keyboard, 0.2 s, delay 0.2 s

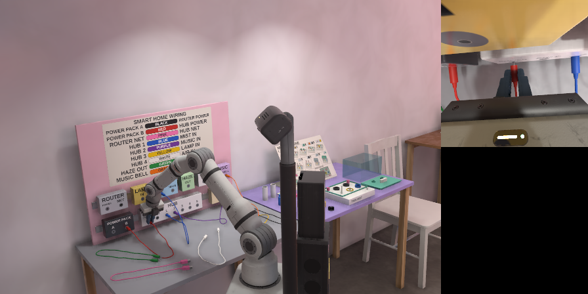R -410 863 1957, -24 91 35, 81 0 58, 11. Base. Camera 1691, -1 25 97, 100 6 0

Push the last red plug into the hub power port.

> a2 w4 x11
